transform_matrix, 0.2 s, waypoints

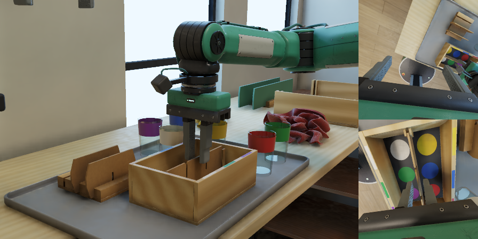R 509 -172 83, 0 0 -100, 97 -23 0, 22. L 602 92 355, 0 0 -100, 0 -100 0, 110. Base. Camera 255 534 331, 37 -90 -23, -92 -38 1
right matrix: 0.226 0.974 -0.001 0.509 0.974 -0.226 -0.003 -0.172 -0.003 0.000 -1.000 0.083; gripper: 0.022
left matrix: 1.000 0.001 -0.002 0.602 0.001 -1.000 0.001 0.092 -0.002 -0.001 -1.000 0.355; gripper: 0.110
base: 0.000 0.000 0.000

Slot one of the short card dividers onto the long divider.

right matrix: 0.226 0.974 -0.004 0.524 0.974 -0.226 -0.005 -0.164 -0.006 -0.003 -1.000 0.117
left matrix: 1.000 0.001 -0.003 0.602 0.001 -1.000 0.002 0.092 -0.003 -0.002 -1.000 0.355
